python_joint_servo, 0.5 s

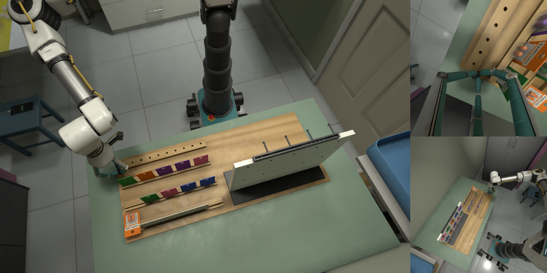R joints 60 66 -83 96 75 -71 23, 520 -456 39, 0 0 -100, 99 15 0, 9, tips 0 -11 198, 9 5 200, -10 4 199. Torso joints 455. Base. Camera 851 -149 889, -44 3 -90, 13 99 -4
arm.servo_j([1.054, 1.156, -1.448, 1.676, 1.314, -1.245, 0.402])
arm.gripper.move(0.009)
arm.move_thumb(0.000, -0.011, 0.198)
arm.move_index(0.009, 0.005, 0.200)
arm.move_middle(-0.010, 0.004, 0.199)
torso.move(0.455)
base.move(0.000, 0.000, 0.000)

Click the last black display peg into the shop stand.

arm.servo_j([1.032, 1.278, -1.411, 1.937, 1.180, -1.141, 0.576])
arm.gripper.move(0.000)
arm.move_thumb(0.000, -0.005, 0.196)
arm.move_index(-0.003, -0.001, 0.194)
arm.move_middle(0.001, 0.001, 0.195)
